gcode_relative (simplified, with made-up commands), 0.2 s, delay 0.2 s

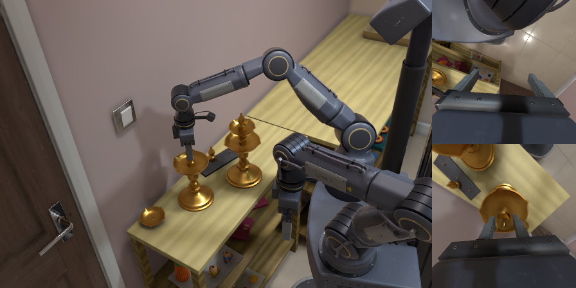R 600 -119 1005, 0 0 -100, -35 94 0, 40. L 221 200 1101, 0 0 -100, 0 100 0, 110. Base. Camera 157 971 1970, 24 -74 -62, -97 -24 -7

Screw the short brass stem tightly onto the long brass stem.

T1 G91 G1 X0.2 Y0.6 Z-0.5 A0.1 B0.0 C23.5 S39.7
